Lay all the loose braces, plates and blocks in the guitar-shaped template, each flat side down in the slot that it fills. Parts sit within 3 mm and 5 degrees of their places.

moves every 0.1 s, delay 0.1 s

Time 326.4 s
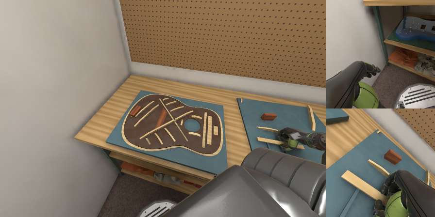C546 R644637323500600499525501597007t518530607i518561608m506543568r490540561l479539555e600606240 L437663231537592512558487420096t515512623i521394624m504394625r487393622l472396602e471595144 E471546

R499485500m500500497r500501498l500501498
R499479500
R499474501
R498472501m500501499r500501499l500501499
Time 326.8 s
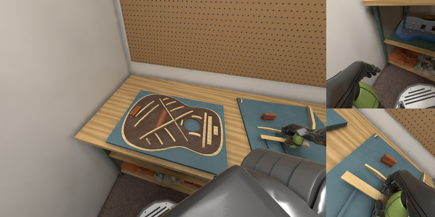C546 R644629323500600500525500597007t518531607i518561608m506543565r490541559l479540553e602604240 L437663231537592512558487420096t515512623i521394624m504394625r487393622l472396602e471595144 E471546

R498473501
R499477501
R499484501
R499491501
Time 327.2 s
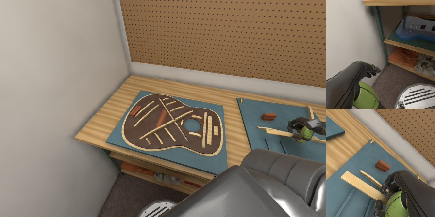C546 R644617323500600500525500597007t518531607i518561608m506544564r490542558l478541552e607599241 L437663231537592512558487420096t515512623i521394624m504394625r487393622l472396602e471595144 E471546

hold
R499500500
hold
hold
R493500502500497500500
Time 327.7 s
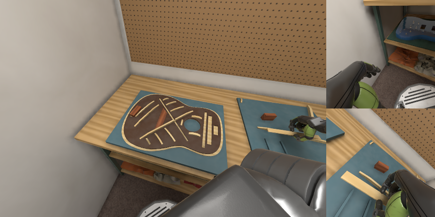C546 R644616323500600500525500597007t518531607i518561608m506544564r490542558l478541552e607599241 L437663231537592512558487420096t515512623i521394624m504394625r487393622l472396602e471595144 E471546

R487499504500493500500
R480499506500490500500
R475500507500487500500
R470500508500484500500
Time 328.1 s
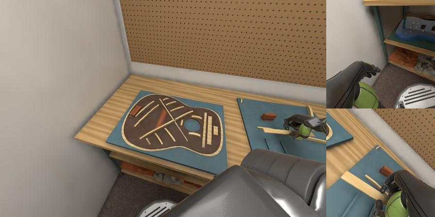C546 R638616325500600500514500599007t518531607i518561608m506544564r490542558l478541552e607599241 L437663231537592512558487420096t515512623i521394624m504394625r487393622l472396602e471595144 E471546

R467500509500483501500
R466500510500482501500
R467501510499482501500
R467501510499482501500
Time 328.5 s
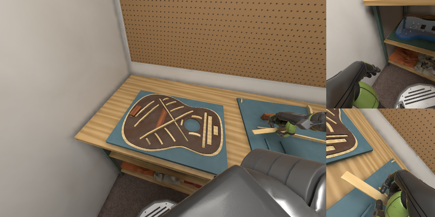C546 R624616329499600500488500599007t518531607i518561608m506544564r490542558l478541552e607599242 L437663231537592512558487420096t515512623i521394624m504394625r487393622l472396602e471595144 E471546

R467501510500482501500
R466501509500482501500
R467501509500483500500
R467501510500483500500
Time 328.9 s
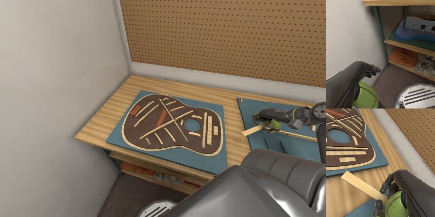C546 R608616334499600499459500591007t518531607i518561608m506544564r490542558l478541552e609599248 L437663231537592512558487420096t515512623i521394624m504394625r487393622l472396602e471595144 E471546

R467500510500482501500
R467500510500482501500
R467501509499482501500
R467501509499482501500
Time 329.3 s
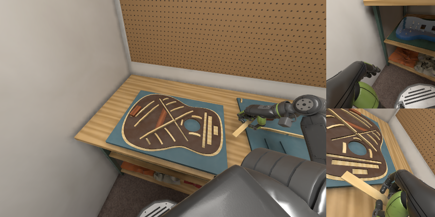C546 R594616338499600499435500576007t518531607i518561608m506544564r490542558l478541552e611597255 L437663231537592512558487420096t515512623i521394624m504394625r487393622l472396602e471595144 E471546

R467501509500483501500
R467501510500483500500
R467502510500482500500
R467503509500482501500
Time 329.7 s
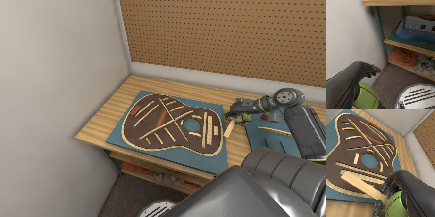C546 R582616342499600498419501559007t518531607i518561608m506544564r490542558l478541552e612596262 L437663231537592512558487420096t515512623i521394624m504394625r487393622l472396602e471595144 E471546

R467505509499483501500
R467508509499483501500
R469513509500483501500
R477521507500487501500
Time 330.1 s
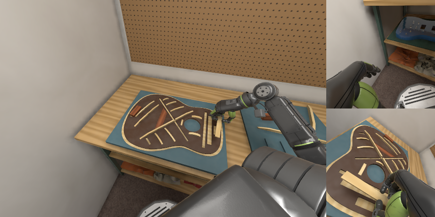C546 R568618345499600497407500536007t518531607i518561608m506544564r490542558l478541552e613592273 L437663231537592512558487420096t515512623i521394624m504394625r487393622l472396602e471595144 E471546

R485526505500492501500
R493524502
R497518500
R499510500
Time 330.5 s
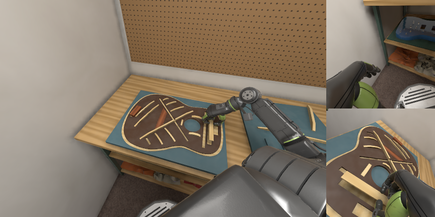C546 R562628347499600496403500526007t518531607i518561608m506544564r490542558l478541552e612592277 L437663231537592512558487420096t515512623i521394624m504394625r487393622l472396602e471595144 E471546

hold
hold
hold
R501504501501501499500
R503507502502502499500
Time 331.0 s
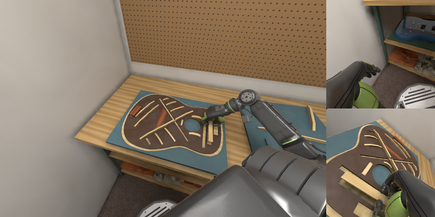C546 R562630347499600497403500526007t518531607i518561608m506544564r490542558l478541552e612593277 L437663231537592512558487420096t515512623i521394624m504394625r487393622l472396602e471595144 E471546

R502510502
R500511501501501500500
R499509500
R499507500
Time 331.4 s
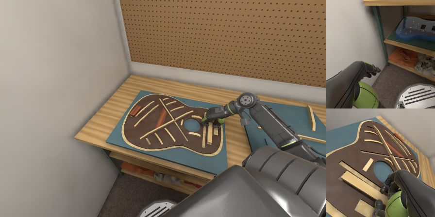C546 R563634348499600499404500528007t518531607i518561608m506544564r490542558l478541552e611595275 L437663231537592512558487420096t515512623i521394624m504394625r487393622l472396602e471595144 E471546

R500505500
R501503500
R500502500
R498502499
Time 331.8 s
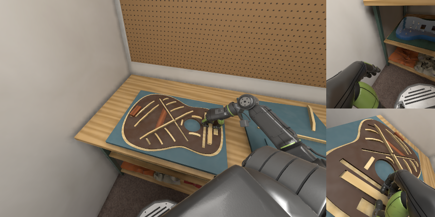C546 R563635348499600499404500528007t518531607i518561608m506544564r490542558l478541552e611595275 L437663231537592512558487420096t515512623i521394624m504394625r487393622l472396602e471595144 E471546

R498502498
R499502498
hold
hold
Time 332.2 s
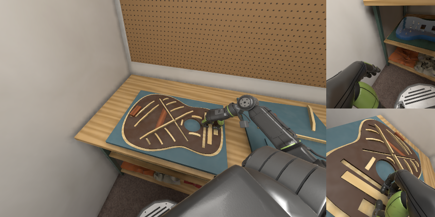C546 R563636347499600499404500528007t518531607i518561608m506544564r490542558l478541552e611596274 L437663231537592512558487420096t515512623i521394624m504394625r487393622l472396602e471595144 E471546

Rt499502499i501496498
Rt499501499i500498499
Rt500499500i500501500
Rt500496500i499503500
R499501500t500494500i500506500
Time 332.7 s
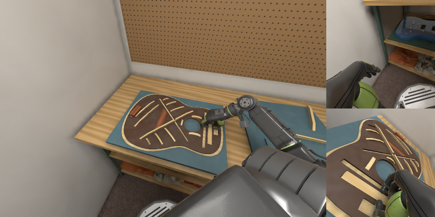C546 R563636347499600499404500528007t518530607i518561608m506544564r490542558l478541552e611596274 L437663231537592512558487420096t515512623i521394624m504394625r487393622l472396602e471595144 E471546

Rt500494501i499510500m500499504r500500502l500499503
Rt500497500i499509500m500499507l500499504
Ri499506500m500499507r500499506l500499502
Rt499500499i499502500m500500505l500500502
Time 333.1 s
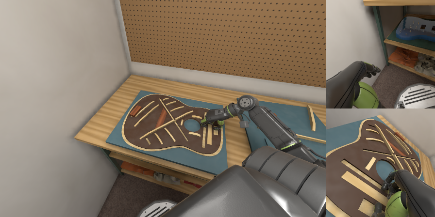C546 R563636347499600499404500528018t518524607i517572608m506543570r490542560l478540555e611596274 L437663231537592512558487420096t515512623i521394624m504394625r487393622l472396602e471595144 E471546

R499499500i500498500r500499505
R499497500i500497500m500500502r500500502
R499493500m500500501r500500502l501500502
R499490500
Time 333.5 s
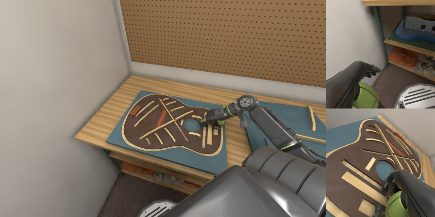C546 R563635347499600499404500528018t517524606i517571608m506543573r490540565l478540557e611595274 L437663231537592512558487420096t515512623i521394624m504394625r487393622l472396602e471595144 E471546

R499493501
Rl500500501
hold
R500501500l500499501
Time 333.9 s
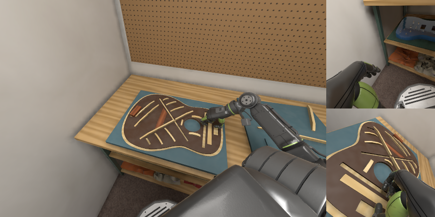C546 R563632347499600499404500528017t517524606i517570608m506543574r490540566l479540559e611595275 L437663231537592512558487420096t515512623i521394624m504394625r487393622l472396602e471595144 E471546

R500500500
R499495500
R499488500
R499481500
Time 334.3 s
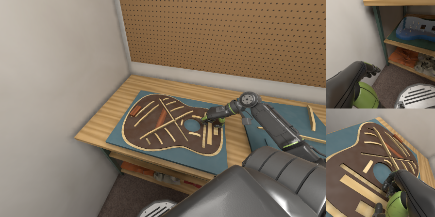C546 R563629347499600499404500528017t517524606i517570608m506543574r490540566l479539559e611594275 L437663231537592512558487420096t515512623i521394624m504394625r487393622l472396602e471595144 E471546

R499476500
R499474500
R499477501e505489507
R499482501
